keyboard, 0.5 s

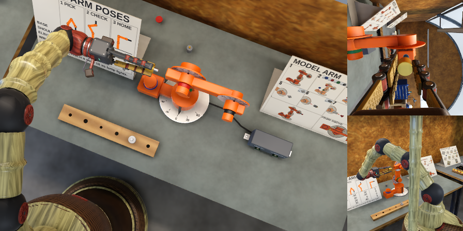R -85 1102 345, 95 2 -32, 1 -100 -3, 26. Base. Camera 1417, 0 99 17, 100 0 0

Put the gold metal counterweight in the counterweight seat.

> d2 s1 x10
